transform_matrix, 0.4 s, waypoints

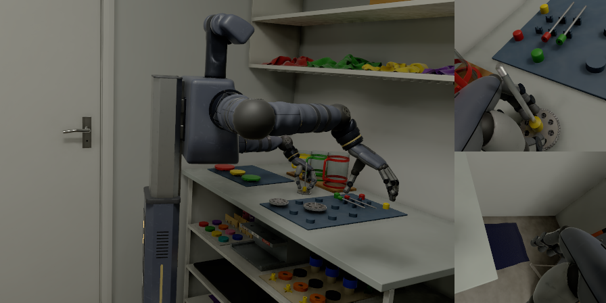R 399 -440 240, -1 0 -100, 87 -50 0, 96, tips 15 -12 123, 21 106 124, 4 106 125, -13 107 122, -28 104 102. L 565 390 29, -13 -31 -94, -93 37 1, 26, tips 15 -27 124, 24 -68 125, 6 -67 125, -10 -42 58, -22 -41 52. Base. Camera -263 -1557 565, 23 96 -19, 97 -22 5
right matrix: 0.497 0.867 -0.005 0.399 0.867 -0.497 0.000 -0.440 -0.003 -0.004 -1.000 0.240; gripper: 0.096; thumb: 0.015 -0.012 0.123; index: 0.021 0.106 0.124; middle: 0.004 0.106 0.125; ring: -0.013 0.107 0.122; little: -0.028 0.104 0.102
left matrix: -0.345 -0.930 -0.128 0.565 -0.876 0.368 -0.310 0.390 0.335 0.005 -0.942 0.029; gripper: 0.026; thumb: 0.015 -0.027 0.124; index: 0.024 -0.068 0.125; middle: 0.006 -0.067 0.125; ring: -0.010 -0.042 0.058; little: -0.022 -0.041 0.052
base: 0.000 0.000 0.000

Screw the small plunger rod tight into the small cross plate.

right matrix: 0.497 0.867 -0.004 0.399 0.867 -0.497 -0.001 -0.440 -0.003 -0.004 -1.000 0.240
left matrix: 0.305 -0.946 0.110 0.563 -0.889 -0.324 -0.323 0.387 0.341 0.001 -0.940 0.029; gripper: 0.029; thumb: 0.015 -0.024 0.124; index: 0.024 -0.069 0.125; middle: 0.006 -0.069 0.125; ring: -0.010 -0.042 0.064; little: -0.021 -0.040 0.058
